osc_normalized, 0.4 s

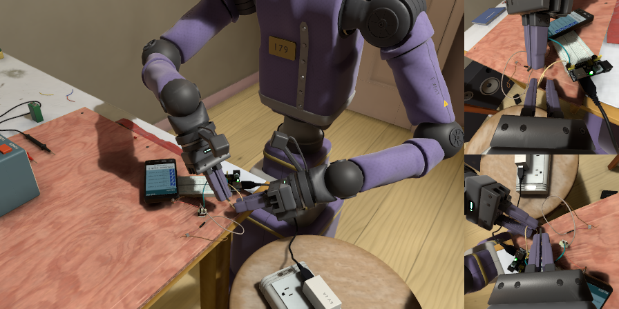R 378 46 47, 1 54 -84, 96 -25 -14, 1. L 358 77 23, 55 -75 -37, -83 -41 -39, 14. Camera 769 357 477, -66 -49 -57, -62 79 3

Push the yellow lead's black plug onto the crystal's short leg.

[0.000, 0.000, 0.000, 0.000, 0.000, 0.000, 1.00, -0.038, 0.046, 0.023, 0.003, 0.007, 0.000, 0.58]
